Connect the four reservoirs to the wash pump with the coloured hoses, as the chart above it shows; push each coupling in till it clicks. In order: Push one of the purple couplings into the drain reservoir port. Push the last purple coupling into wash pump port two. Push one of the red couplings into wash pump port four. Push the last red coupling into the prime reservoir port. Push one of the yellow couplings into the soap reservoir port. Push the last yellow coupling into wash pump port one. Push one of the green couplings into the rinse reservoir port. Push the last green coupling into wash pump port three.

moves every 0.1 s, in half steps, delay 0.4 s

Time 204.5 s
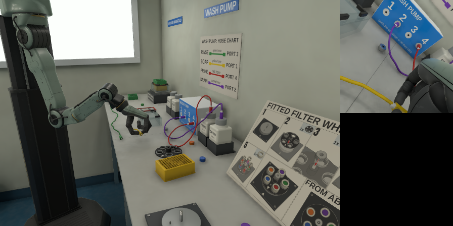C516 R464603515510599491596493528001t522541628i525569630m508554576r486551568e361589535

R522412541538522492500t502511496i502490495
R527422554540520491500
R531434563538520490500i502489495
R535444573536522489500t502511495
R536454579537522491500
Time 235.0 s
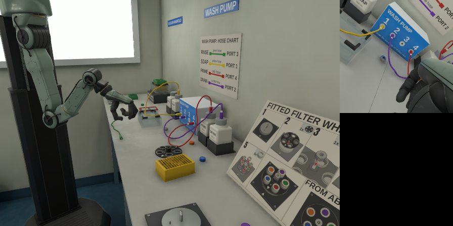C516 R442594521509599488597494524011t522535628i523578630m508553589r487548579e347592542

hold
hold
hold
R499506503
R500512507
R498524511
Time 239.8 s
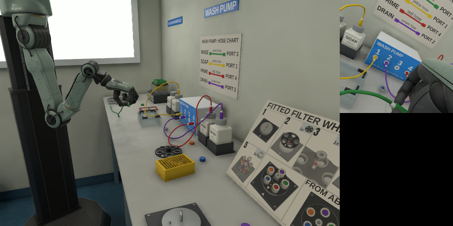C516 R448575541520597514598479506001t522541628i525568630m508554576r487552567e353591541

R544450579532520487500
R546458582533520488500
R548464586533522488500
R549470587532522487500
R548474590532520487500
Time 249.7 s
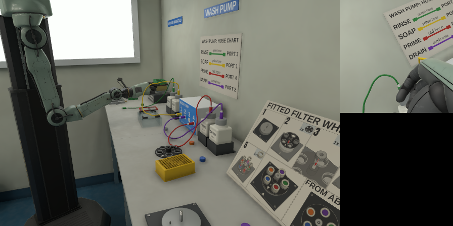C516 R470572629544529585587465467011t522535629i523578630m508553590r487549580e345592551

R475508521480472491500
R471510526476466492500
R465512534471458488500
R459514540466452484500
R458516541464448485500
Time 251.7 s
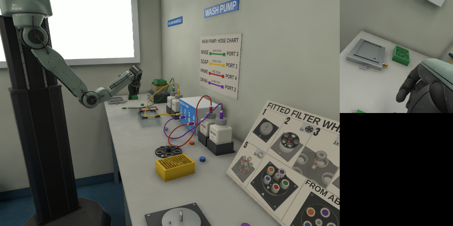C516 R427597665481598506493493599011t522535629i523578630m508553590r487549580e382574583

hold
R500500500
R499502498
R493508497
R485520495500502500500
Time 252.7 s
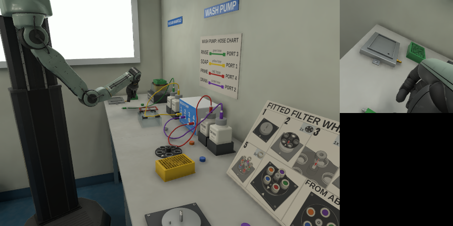C516 R423604666483598501488497599011t522535629i523578630m508553590r487549580e378576582

R497526499
R499514498
R499508498
hold
hold
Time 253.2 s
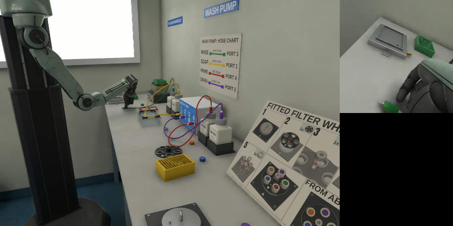C516 R418615665482598501490497599011t522535629i523578630m508553590r487549580e374579579

Rt500502501i500497500
Rt500503501i500495500
hold
Rt500503500i501495500
R499506503i501495500
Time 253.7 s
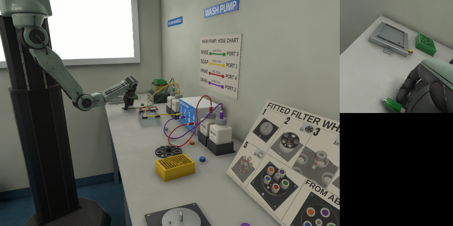C516 R418616665483598501490497599011t522535628i523578630m508553590r487549580e373580579

Rt500502500i501495500
Rt500499501i500498500
Rt500501499i500498498m500500499r500500499
Rt501506497i501494496m500499496r500500496
Rt501510496i502491495
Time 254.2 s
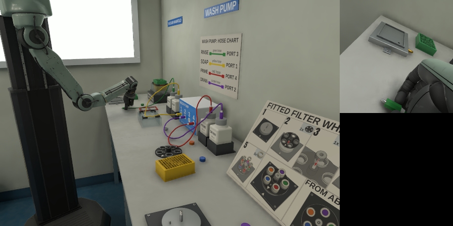C516 R418616665483598501490497599003t523539628i525570631m508553590r487549580e373580579

Rm500500496r500500496
Rt501510497i502491496m500500496r500500497
R499502498m500500496r500500497
Rt501510497i501490496m500500496r500500497
R500502500m500500496r500501497
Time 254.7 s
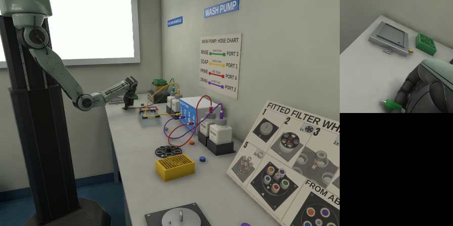C516 R418617665483598501490497599001t523540626i525568629m508552586r487549576e373580579

hold
R502496499502500499500m500500496r500501497
R501484497507502496500
R500462496510504489500t501507497i501493496m500501497r500501497
R500436488514506484500t501504499i500496498
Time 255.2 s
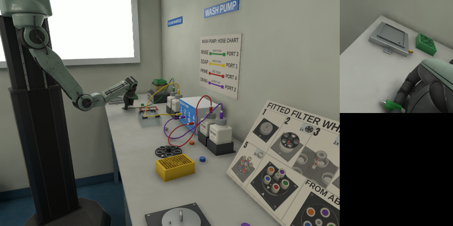C516 R418617665483598501490497599000t522541627i525568630m508552580r487549571e373580579

R503414482516510480500t501505498i501495497m500502499r500502499
R508404476516518480500i501495498
R512396474515524483500t501506497i501494497
R512396471514532489500t501508497i501493497
R514398467513536491500t502509497i502492496
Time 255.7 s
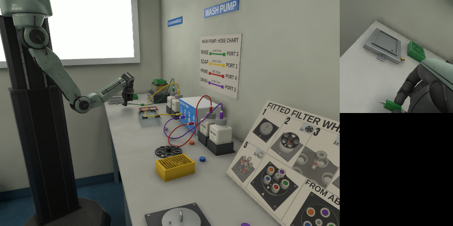C516 R419606664493599510493489599001t522540628i524568630m508553576r487551567e370582576

R518400465515538493500t502510496i502491495
R522406457517540496500t502511495i502490494
R527416449516542499500
R531428442516542502500t502512495i502488494
R536442434515544505500
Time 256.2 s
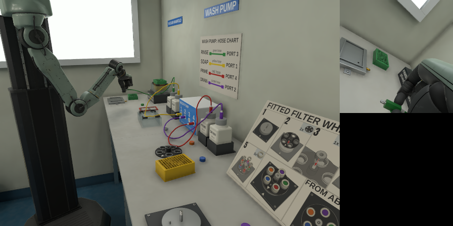C516 R424575655512596525522473594001t522541628i525568631m508554576r487552567e366585570

R540458429513544506500
R542472425514544507500
R542484425514544510500
R543492422512544511500
R543498422510544512500
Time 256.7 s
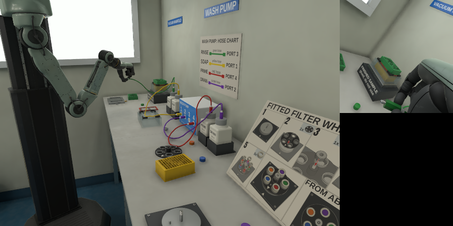C516 R433557639522592533556461573001t522541628i525567631m508554576r487552567e366586567

R543502422511544514500
R543504422513542513500
R545504421512544511500
R545504421512544511500
R543504422514544510500
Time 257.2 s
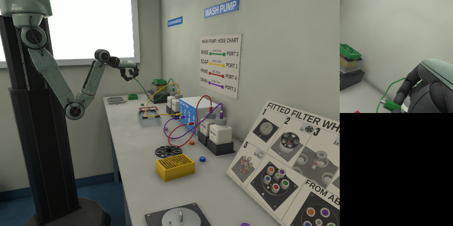C516 R443554620525590535582461542001t522541628i525567631m508554576r487552567e365587562

R543504422515544509500
R541504424515544509500
R542504421514544507500
R542504421514544507500
R543508422514544507500
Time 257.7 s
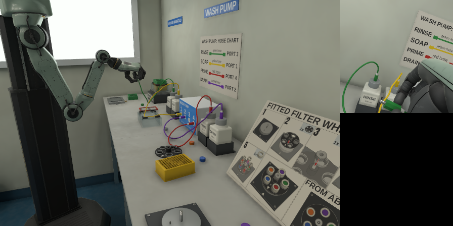C516 R456555597530588537595469497001t522541628i525567631m508554576r487552567e366587557

R544512424514544507500
R547516425514544507500
R548522426513544509500
R550530430512544511500
R552540433512544511500
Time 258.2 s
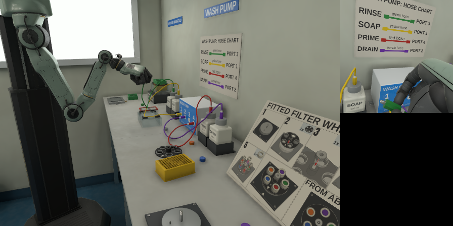C516 R466556578538585537589478459001t522541628i525567631m508554576r487552567e369587554

R553552438510544512500
R553560442508544516500
R555568448505544518500
R557574452503542519500
R558576460500536522500
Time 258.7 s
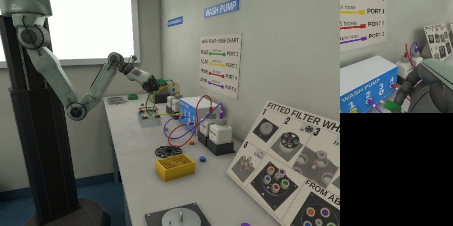C516 R481566557544585530563495423001t522541628i525567631m508554576r487552567e376584552

R555570471497526525500
R554564480496518527500
R551556486495512525500
R550548496496508524500
R544538502496504524500
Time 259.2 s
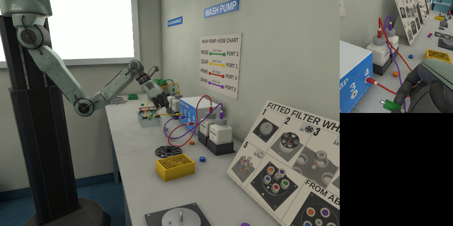C516 R495584545536591520535506407001t522541628i525568631m508554576r487552567e386579552

R534526504496502519500t503512495
R521516503498500511500
R508506502499500506500
Rt502511495i501490495
Rt502507497i500493497
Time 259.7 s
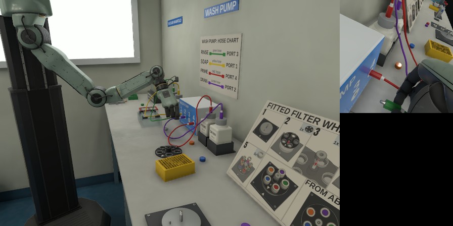C516 R507597543516598515525510404001t522541628i525568631m508554576r487552567e403567554

Rt502505498i500495498
hold
hold
R500500500i501494497
hold
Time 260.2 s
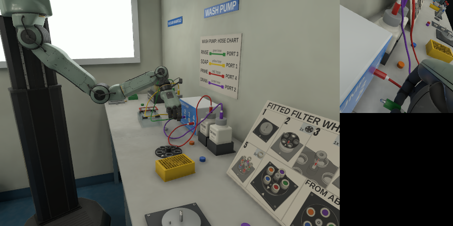C516 R509598543512598514525510404001t524541628i524568632m508554576r487552567e408563554

R503502501
R507506503
R512510504
R520514506
R526514507
R526512507500502500500t500506498i501494496
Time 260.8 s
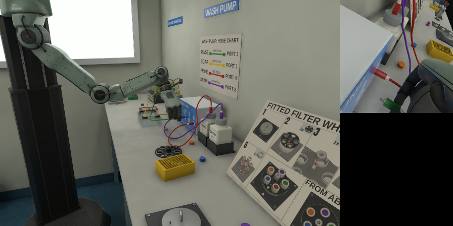C516 R509599543512598514525510404002t524541628i524568632m508554576r487552567e408563554

R519508504t500507497i502492495
R516502502t500508497i502491495
R511500502
R509500503t500505498i501494497
R509502503
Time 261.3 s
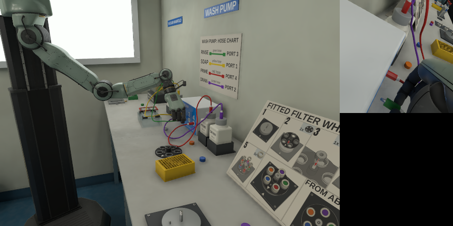C516 R515603545511598514524511403002t524540628i524568631m508554576r487552567e413557556

R507500503
R507498503t501506498i501493496
Rt501508497i501492495
Rt502509497i502491495
Rt502510496i502490494
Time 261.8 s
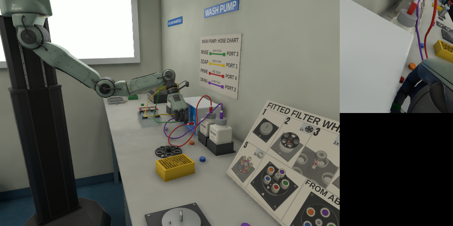C516 R518603546511598514524511403002t523541628i525568631m508554576r487552567e415555556

Rt502511496i502488494
Ri502488493
Rt503515493i503484491
Rt504519490i504481487
Ri504480487
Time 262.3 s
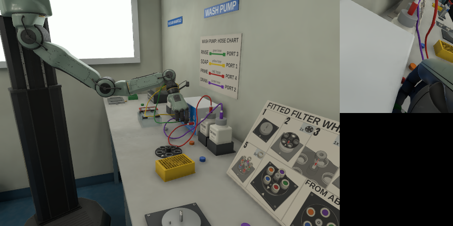C516 R518603546512598514524511403001t522541628i525568631m508554576r487552567e415554556

Rt504519490i503479486
R505498504
R507498503500506500500
R510498505501510502500
R514498507501510502500
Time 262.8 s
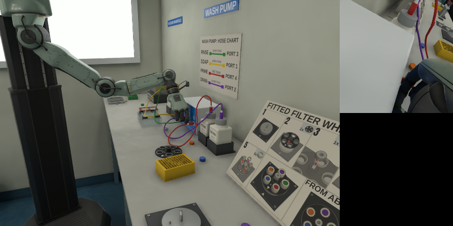C516 R518603546512598514524511403000t522542628i525568631m508554576r487552567e415554556

R519500507501510502500
R521498510
R521498510
R520498509t505519490i504480487
hold
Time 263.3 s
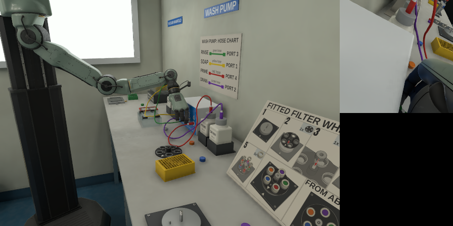C516 R519603547511598513517511402000t521542628i524568631m508554576r487552567e419549557

hold
hold
R509500506
R505500504
R502500503
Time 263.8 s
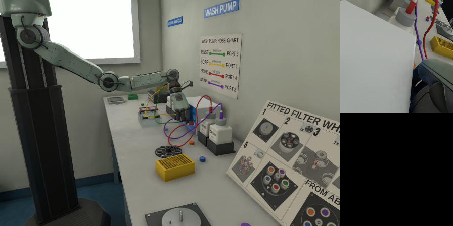C516 R520603547512598513515512402000t519543628i525568631m508554576r487552567e420547558

R498500501500500500500t504514493i502484491
Rt501505498i501494497
R500502500t499500500i499500500
Rt499499500i499501500
Ri499501500
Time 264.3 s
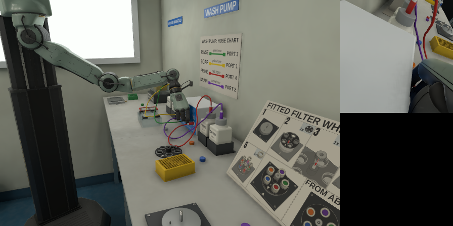C516 R520603547512598514515512402000t519543628i525568631m508554576r487552567e420548557

R500502500t500499500
Rt500497500i499502499
Rt501492501i499508499m500499504r500498503
Rt502489503i498510499m500498508r500497507
Rt502494501i498506500m500498509r500497508
R500498500t502500500m500499508r500499507
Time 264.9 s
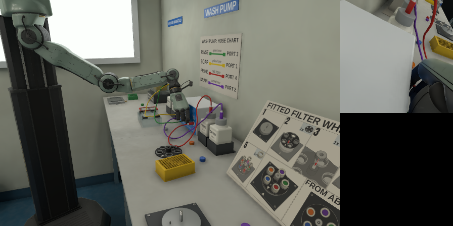C516 R520603547512598514515512402002t519541628i525570632m508554576r487552567e419549557

R498494497m500500506r500500505
R494484494t501502499
R486470493499498498500r500500502
R475460490499496498500t500501500i500499500
R464458488498488497500
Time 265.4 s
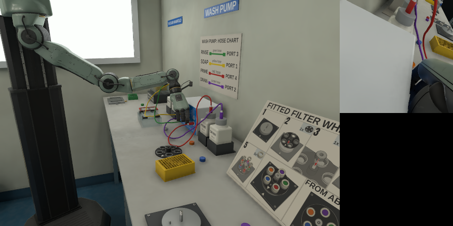C516 R520603547512598513515512402013t522533629i523578631m508552586r487549577e419549557

R462460489497480495500
R459462488494476494500m499500501
R457464489493470493500
R456468490492464491500
R454466491491460489500
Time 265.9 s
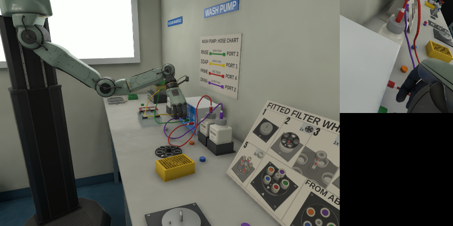C516 R514594544514598513522510403011t522535629i523578631m508552589r487549579e411559555

R449466495490456488500
R445466495489452486500
R438466500487446484500
R431464507487440484500t500499500i500501500
R428466513486440483500t500495500i500504500
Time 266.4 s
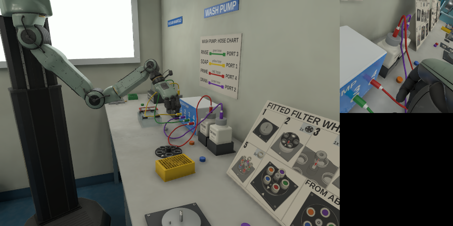C516 R502584542519598510552499415011t522535629i523578631m507552590r487549579e396573552

R426470519486440483500t500491502i499508500
R426474522486438483500t500490501i499510499
R427476523487438484500t499489504i498511504
R430478524489446486500t495490509i497510509
R436478522490454488500t496490514i498507513
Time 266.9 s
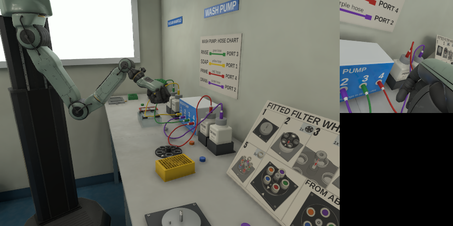C516 R486575543527596510584481449013t522534629i523579631m507552590r487549579e378583547

R451484520495466492500t499491514i499507514
R465490513498480497500t502491509i500510510
R483496506t503494504i500508505
R494498502500496500500
R500500500t500498501
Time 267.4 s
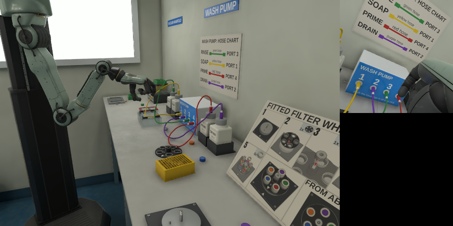C516 R466567550536592514593463503040t518515642i520596643m507552590r487549579e360590543

hold
Rt499499500
hold
hold
R501500502
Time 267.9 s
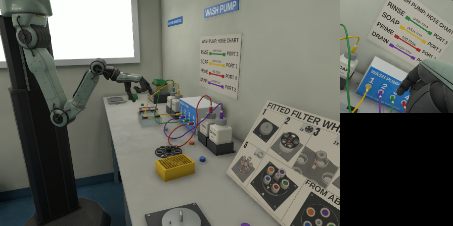C516 R462566551536592516592462510052t521508649i520606650m507552590r487549579e359590543

hold
hold
hold
R498500501
hold
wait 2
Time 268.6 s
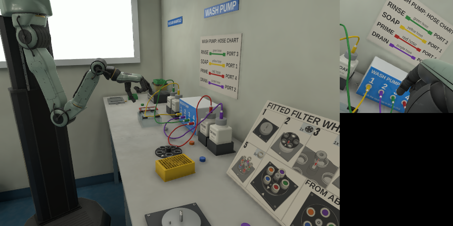C516 R463566551536592516592462510053t520507649i520606650m507552590r487549579e359590543

hold
hold
hold
hold
hold
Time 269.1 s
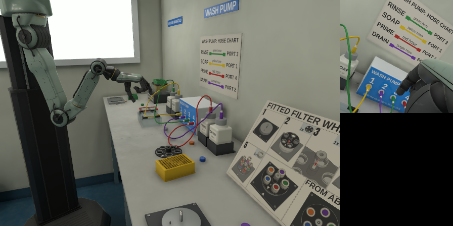C516 R462566551536592516592462510053t520507649i520606650m507552590r487549579e359590543

done
